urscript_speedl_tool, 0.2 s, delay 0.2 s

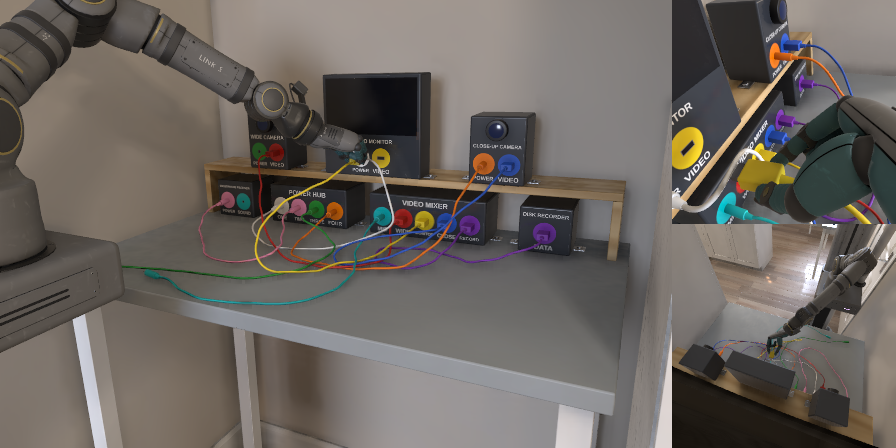R 31 184 1084, 29 64 71, 89 9 -44, 7, tips 12 25 104, 13 52 106, 5 37 53. Base. Camera 363, -1 28 96, 100 3 0

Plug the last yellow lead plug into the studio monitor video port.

speedl(in_tool([0.011, 0.000, 0.040, 0.01, -0.02, -0.01]), a=5)
rq_move(255)
set_thumb([0.000, 0.000, 0.000])
set_index([0.000, 0.000, 0.000])
set_middle([0.000, 0.000, 0.000])
set_base([0.000, 0.000, 0.00])
